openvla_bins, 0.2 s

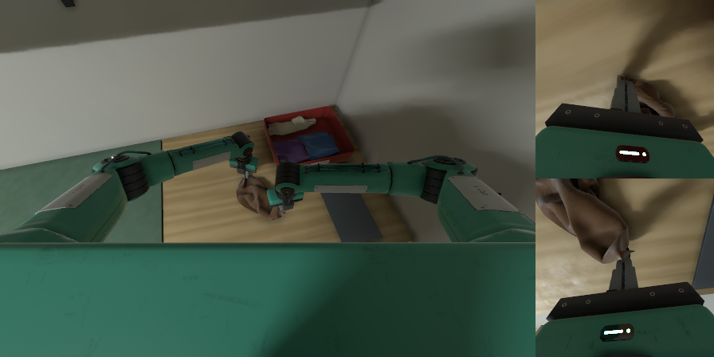R 56 101 766, -1 49 87, 97 -21 12, 3. L -95 -16 928, -1 50 86, 96 24 -13, 2. Base. Head 0 60. Camera 816, 0 -50 -87

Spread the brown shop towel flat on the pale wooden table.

127 126 125 128 126 125 9 126 124 121 129 125 121 1 128 128 128 128 128
